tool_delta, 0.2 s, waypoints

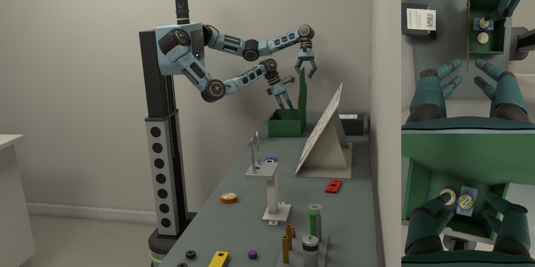R 373 486 2088, 38 93 -3, -9 0 -100, 58, tips 19 -37 131, 19 36 131, -19 37 131, -19 -37 131. L 504 363 2257, -12 93 -36, -95 0 32, 22, tips 19 19 131, 19 -19 131, -19 -19 131, -19 19 131. Base. Camera 610, -2 27 96, 100 8 0

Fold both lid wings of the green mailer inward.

R511521445508498479491t500505500i500495500m500495500r500505500 L500500500500500500499t500500500i500500500m500500499r500500500 B500500500
